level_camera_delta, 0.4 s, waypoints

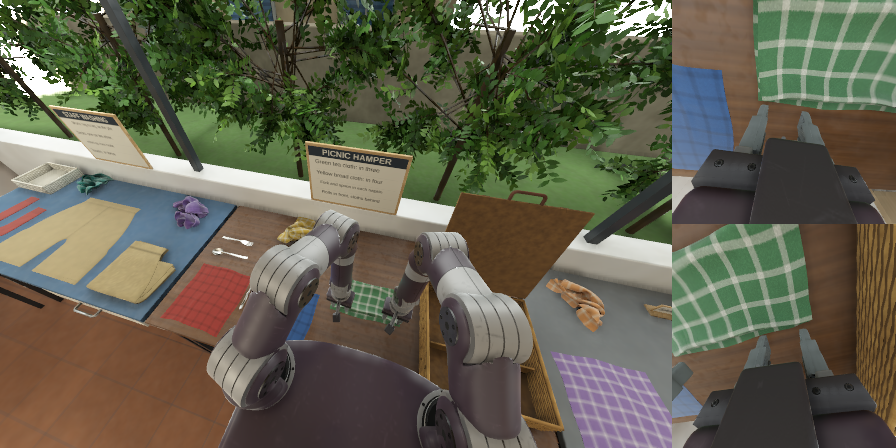R 214 884 307, -1 100 5, 93 3 -36, 44. L 18 884 355, 1 100 5, 93 1 -36, 44. Base. Head 15 48. Camera 949, 0 74 67, 100 0 0

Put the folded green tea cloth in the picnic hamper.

R498501505495489498500 L503501504495489500499 B500500500
